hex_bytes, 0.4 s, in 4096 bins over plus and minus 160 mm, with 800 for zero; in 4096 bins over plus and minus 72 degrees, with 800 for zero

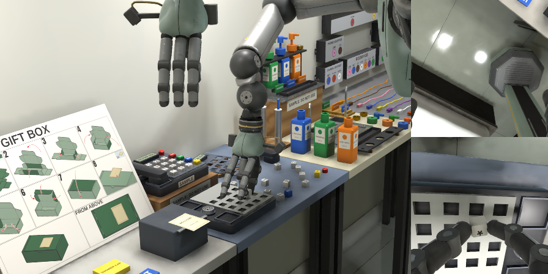R 84 665 1597, -6 99 -12, -47 -14 -87, 14, tips 0 -17 145, 23 93 136, 0 15 147, -23 93 136. L -39 272 1100, 0 100 0, 16 0 99, 126, tips 0 76 145, 23 -74 147, 0 -74 147, -23 -74 147. Base. Camera 743, -1 31 95, 100 3 0

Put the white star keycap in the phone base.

81195187C7FA7E08DBFFF8008008008008008008008008008008008008017F4804800800800000800800800800800800800800800800800800800800800
